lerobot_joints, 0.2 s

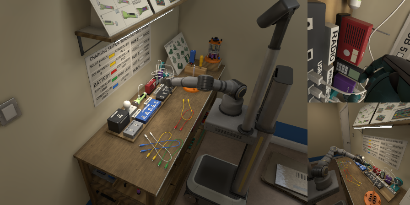R joints -58 64 -65 102 -27 13 28, 574 -89 135, 1 -86 -51, 100 4 -5, 14, tips 15 21 91, 14 58 91, 5 37 60. Torso joints 572. Base. Camera -6 1222 1002, 37 -71 -60, -89 -46 0
{"j1.pos": -58.2, "j2.pos": 63.8, "j3.pos": -65.4, "j4.pos": 102.5, "j5.pos": -27.2, "j6.pos": 13.1, "j7.pos": 27.6, "grip.pos": 18, "thumb_x.pos": 14.5, "thumb_y.pos": 20.6, "thumb_z.pos": 91.1, "index_x.pos": 14.3, "index_y.pos": 57.8, "index_z.pos": 91.4, "middle_x.pos": 5.3, "middle_y.pos": 36.9, "middle_z.pos": 60.0, "t1.pos": 572.4, "forward.pos": 0.0, "left.pos": 0.0, "turn_left.pos": 0.0}

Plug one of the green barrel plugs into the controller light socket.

{"j1.pos": -58.7, "j2.pos": 47.3, "j3.pos": -66.5, "j4.pos": 105.8, "j5.pos": -28.6, "j6.pos": 15.0, "j7.pos": 21.1, "grip.pos": 18, "thumb_x.pos": 14.6, "thumb_y.pos": 20.6, "thumb_z.pos": 90.1, "index_x.pos": 14.3, "index_y.pos": 58.0, "index_z.pos": 91.4, "middle_x.pos": 5.3, "middle_y.pos": 36.8, "middle_z.pos": 61.6, "t1.pos": 572.4, "forward.pos": 0.0, "left.pos": 0.0, "turn_left.pos": 0.0}
